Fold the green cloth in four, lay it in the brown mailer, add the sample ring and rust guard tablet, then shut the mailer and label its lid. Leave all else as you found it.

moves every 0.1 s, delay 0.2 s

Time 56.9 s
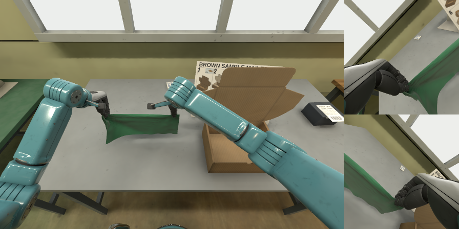C548 R500615354500600500501500600000t515540625i522550626m508550625e560585291 L429615354500600500500500400000t516461625i522449626m506449625e405597269 E500548

R500503471 L499503471
R500504459 L499504459
R500504454 L500504453
R500505451e509515485 L500505450
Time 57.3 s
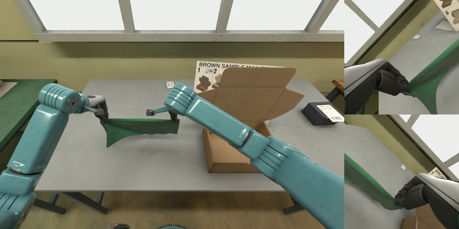C548 R500616346500600500501500600000t515540625i522550626m508550625e562587289 L429616347500600500500500400000t516461625i522449626m506449625e403598264 E500548

R499505451e507514486 L500505450
R499505451e505514485 L499505450
R499506453 L500506452
R500509466 L500509465
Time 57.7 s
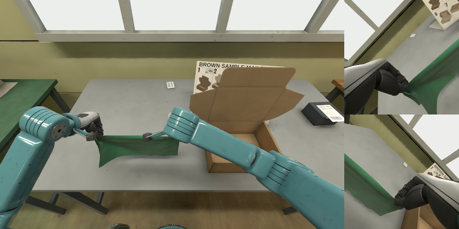C548 R499618326500600500501500600000t515540625i522550626m508550625e566594283 L429618327500600500500500400000t516461625i522449626m506449625e398602248 E500548

R500513483 L500513482
R500517504 L500517503
R500519519 L500519519
R501520526 L500520526
